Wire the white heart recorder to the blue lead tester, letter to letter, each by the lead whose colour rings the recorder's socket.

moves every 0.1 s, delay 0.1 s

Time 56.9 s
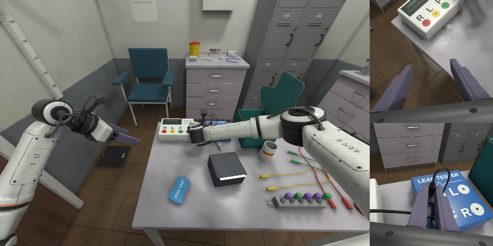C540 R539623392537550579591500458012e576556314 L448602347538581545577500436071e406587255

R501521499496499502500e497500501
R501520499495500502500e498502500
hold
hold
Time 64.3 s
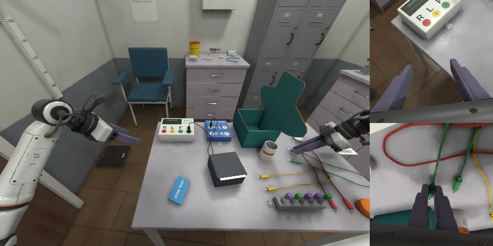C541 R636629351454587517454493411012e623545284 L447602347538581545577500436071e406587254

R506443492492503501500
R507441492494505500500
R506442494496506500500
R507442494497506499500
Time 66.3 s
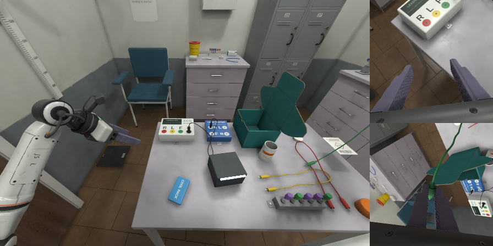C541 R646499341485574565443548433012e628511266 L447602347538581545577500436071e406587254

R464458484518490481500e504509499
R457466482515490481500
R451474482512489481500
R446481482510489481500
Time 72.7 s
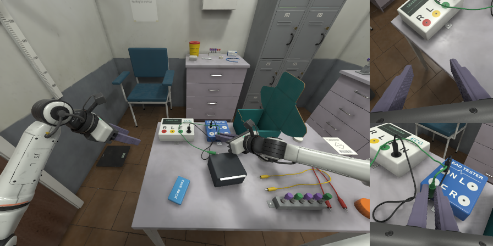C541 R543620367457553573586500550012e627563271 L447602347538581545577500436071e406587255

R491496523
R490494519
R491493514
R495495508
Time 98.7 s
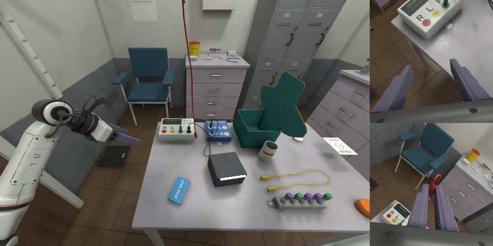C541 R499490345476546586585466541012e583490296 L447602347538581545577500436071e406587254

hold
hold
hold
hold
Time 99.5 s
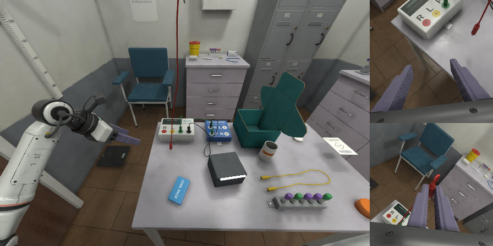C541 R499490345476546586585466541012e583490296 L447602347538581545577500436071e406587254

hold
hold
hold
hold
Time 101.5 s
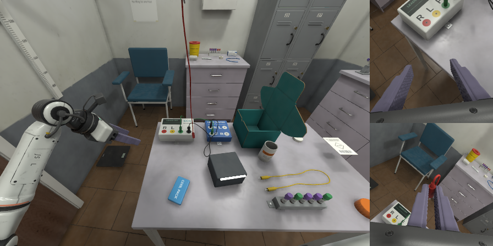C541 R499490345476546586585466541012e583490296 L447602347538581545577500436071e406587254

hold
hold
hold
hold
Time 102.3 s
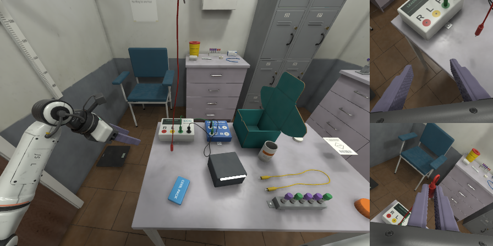C541 R499490345476546586585466541012e583490296 L447602347538581545577500436071e406587254

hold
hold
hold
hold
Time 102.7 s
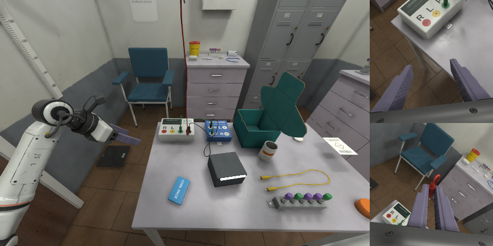C541 R499490345476546586585466541012e583490296 L447602347538581545577500436071e406587254

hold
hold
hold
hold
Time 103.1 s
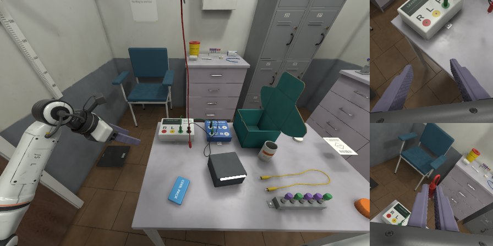C541 R499490345476546586585466541012e583490296 L447602347538581545577500436071e406587254

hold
R500507500499500500500
R500517499498500500500
R500532499497502501500e505507504
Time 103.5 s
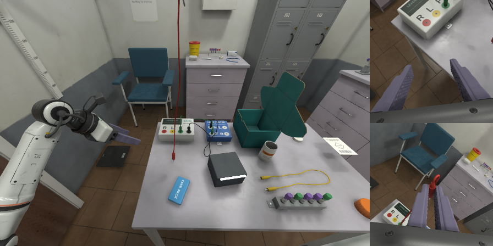C541 R499492345476547585585467542012e583491296 L447602347538581545577500436071e406587254

R499545499496504502500e503510506
R498554498495506503500e498513510
R497558498496509504500e492513513
R496559499497510504500e487513514
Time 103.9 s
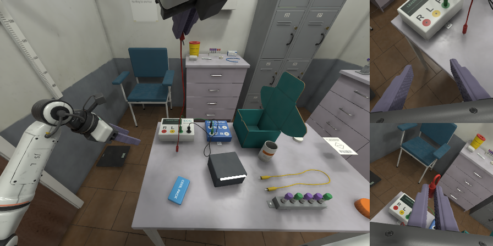C541 R499513345481551584589473537012e584495299 L447602347538581545577500436071e406587254

R496560500498509504500e484517515
R495560503498508504500e483519515
R495559505499508504500
R494558507500507504500
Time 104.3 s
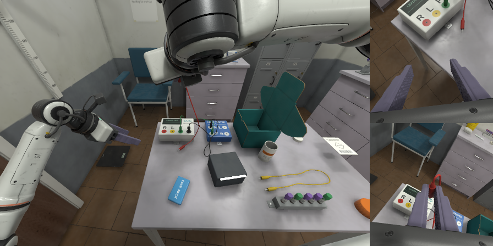C541 R497540346490552585595479524012e578502306 L447602347538581545577500436071e406587254

R493558508500506505500
R492557511499505506500
R489555516499504506500e485529511
R484552522499502505500e485529509
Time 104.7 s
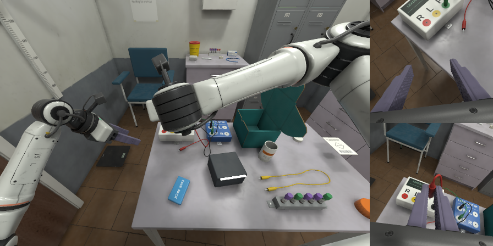C541 R494566350493552585598487516012e570515312 L447602347538581545577500436071e406587254

R480548527499501504500e484528507
R478545532498500504500
R476542535497498505500
R476541536497498505500
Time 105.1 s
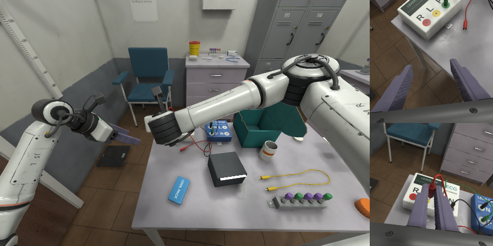C541 R485587363492553584599493514012e562528316 L447602347538581545577500436071e406587254

R478541535498498504500
R481541530499497503500e485525499 Le500500499
R486539522500497503500e488522498
R492530513
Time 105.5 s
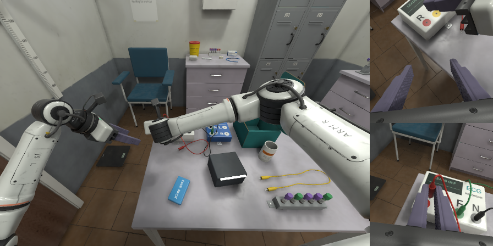C541 R476606377487555582599499516012e555541316 L447602347538581545577500436071e406587254

R497519506
R499508502
hold
R500499500
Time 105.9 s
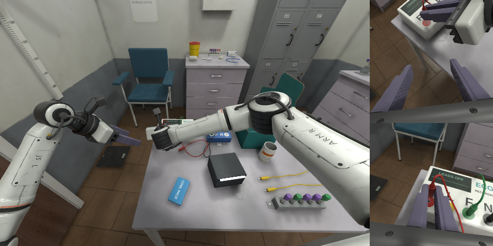C541 R474615379485555582598500517012e552548315 L447603347538581545577500436071e406588254

hold
hold
R500503500501500500500
R500506500
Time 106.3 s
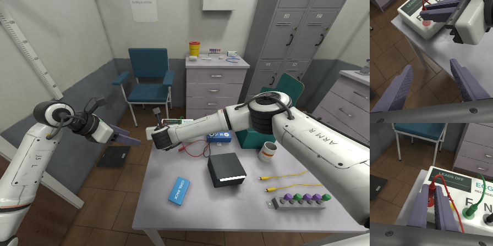C541 R474615379485555582598500517012e552548315 L447603347538581545577500436071e406588254

R500507500
R500506500
R500506500
R500506500
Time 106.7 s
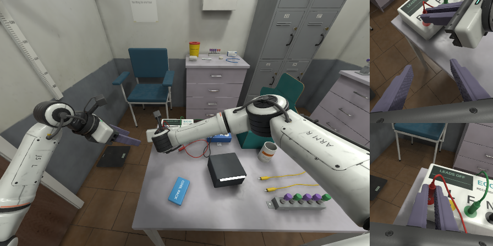C541 R474618379485554583598500518012e552550315 L447603347538581545577500436071e406588254

R501505500
hold
hold
R501507500
R500510500498500499500
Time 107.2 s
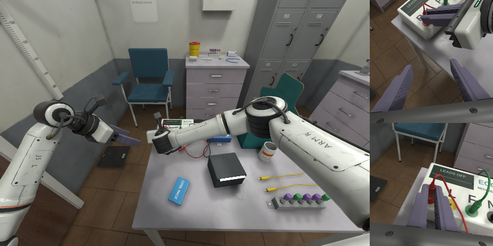C541 R474619379485553583598500518012e552551315 L447603347538581545577500436071e406588254

R501514500497500499500
R501515500496500499500
R501519500
R501523500495500499500
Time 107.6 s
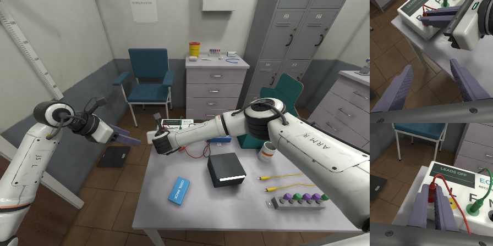C540 R474620380485554583598500518012e551552315 L447603347538581545577500436071e406588254

hold
R501519499
hold
hold
R501511499497500500500
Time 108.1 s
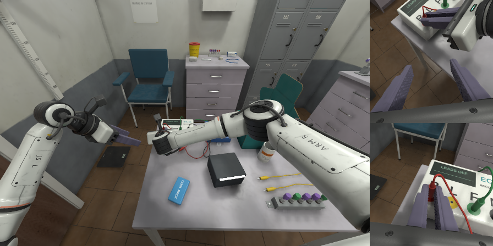C540 R474622380485554583598500517012e550553315 L447603347538581545577500436071e406588255

R501505500499500500500
R501502500
R500500500499500500512
R500499500
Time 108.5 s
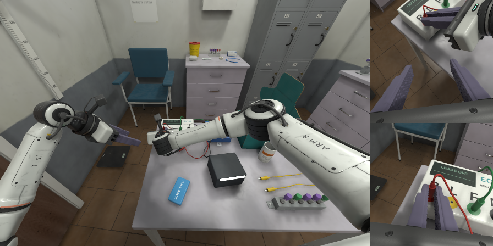C541 R474621379485554583598500518012e551552315 L447603347538581545577500436071e406588254

hold
hold
hold
hold
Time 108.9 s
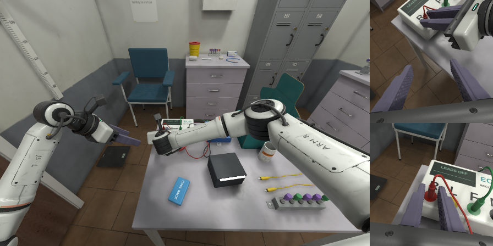C541 R474621379485554583598500518024e551552315 L447603347538581545577500436071e406588254

hold
hold
R502496495500500501500
R505490489499500503500e511491503
R513482481497501507500e525486504
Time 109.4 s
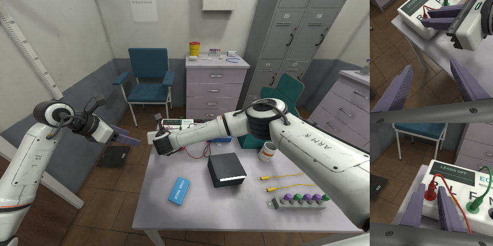C541 R475620378484554582598502517024e552552315 L447603347538581545577500436071e407588254

R521478473494502511500e538485503 L501500500
R531478468490503512500 L506502501
R540481467487505513500 L514506502499502501489
R546486468485507513500 L527511503498505502500
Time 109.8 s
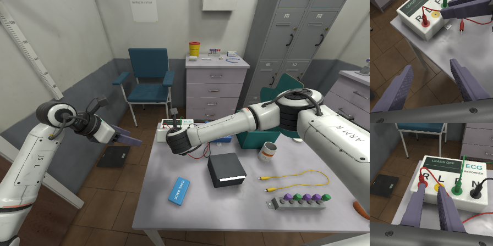C541 R486611365478560577597519513024e568546316 L449604347538581545576500435071e407588254

R549490470484508513500e560489483 L539515504497507502461
R551495471482509512500e560488477 L548517504497509503500
R553499472481511512500 L553519504498510503485
R554503473480513512500 L553521507498510503500
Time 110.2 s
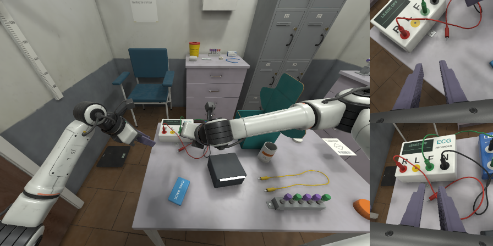C541 R508606352474573563592539493024e595541308 L468611349540584536568500427024e415587260

R554507474479514512500 L548525510498509502500e533496517
R553508474479516512500 L540527514499507501500e532497513
R553507472479517512500 L531528516500506501500
R552505471480517511500 L519521514
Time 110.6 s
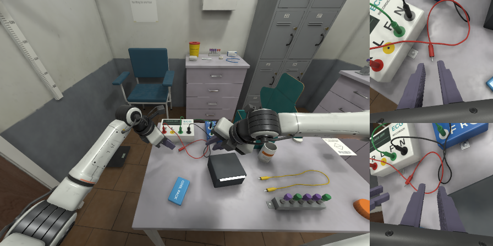C541 R531609340471585545578548459024e619540290 L488622354541587528558499418024e429585267

R551504470481517510500 L511513509501501500500
R551505470482516509500 L504506504
R552507472482515508500 L500502501
R552510474483515508500 L499501500500500500500
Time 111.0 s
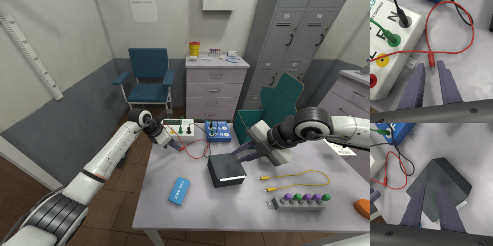C541 R555611327466590528556543429024e634539264 L492627357541587528556500417024e435583270

R551512476483514507500e507500456
R551515476482514507500e504501466
R550518478481514507500e502501477
R545521480479513506500e501500492 L500499501
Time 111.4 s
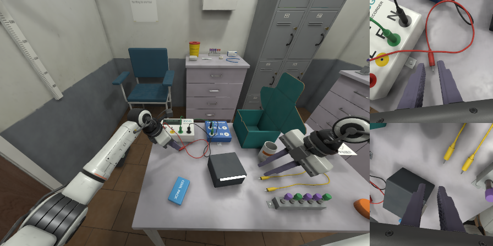C541 R578616316459591512533527409024e638538244 L492627357542587528556500417024e435583270

R536522483479512504500e500500506
R522517489484509502500
R509512495490505501500
R503506498495502500500
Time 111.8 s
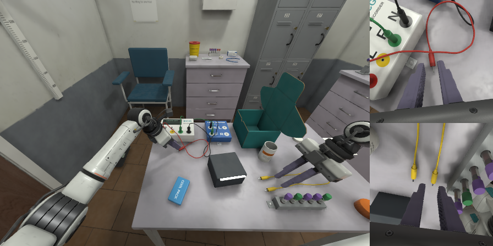C541 R591624309454589495516503401024e638538244 L492627357541587528556500417024e435583270

hold
R500500500
hold
R499501500 L501501500
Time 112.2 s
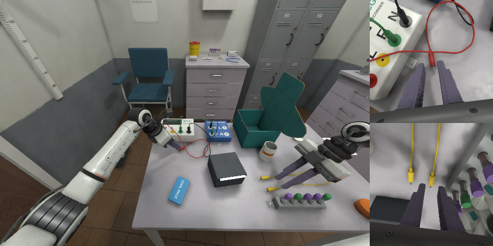C541 R591625309454588493515500401024e638538246 L492627357541587528556500417024e435583270

R497505500 L503508502500499500500
R494512499500499500500 L506515504
R493520498 L508518504500499500500
R493526498 L507518504500498500500
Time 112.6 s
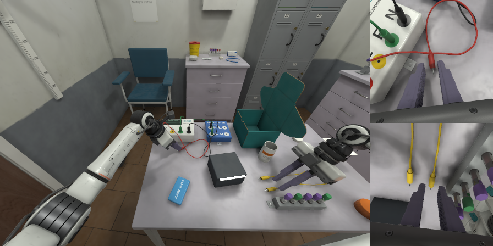C541 R589629309454588492516500401024e638538247 L494631358541587528557500418024e437583270

R496522499 L505515503
R499515500500500500500 L504509503
R501507500 L502504502
R500502500
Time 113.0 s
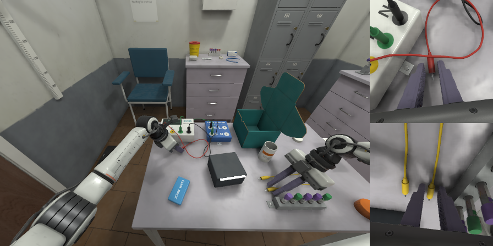C541 R588637308454588492517500401024e637539252 L496637359541587529558500419024e440583271

hold
R500501500500500500476 L500500500500500500476
hold
hold
hold
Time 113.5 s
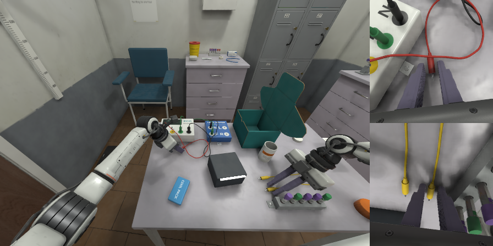C541 R588637309454588492517500401023e637539252 L496637360541587529558500418024e440583271

hold
hold
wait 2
L496500497
R500500500 L491500492500499500500
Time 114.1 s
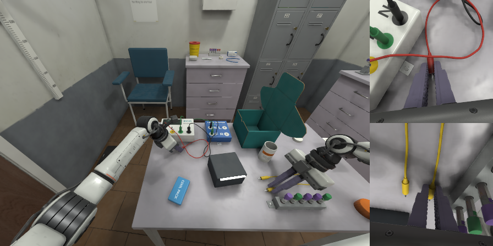C541 R588637309454588492517500401012e637539252 L496636359541587529558500418012e440583271

R499495501501499499500 L485499484500495500500
R497486504503498497500 L481499478500491500500e481521476
R491473509507498496500e501498488 L480499474500488500500
R484464514510497495500e501501486 L482500474500486500500
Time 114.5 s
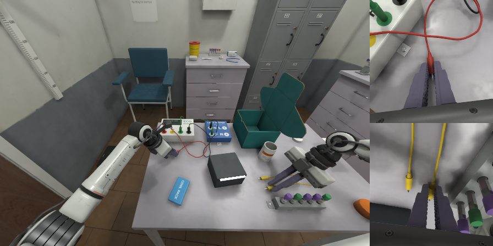C541 R587633310456590495519503402012e637539251 L489637352538586533566500425012e433591264

R475462520513496494500e501502494 L487501479499488500500
R466462524515496493500e499501505 L493501487499492500518
R460466527516496494500
R457469528517495494500 L500501499500499500500
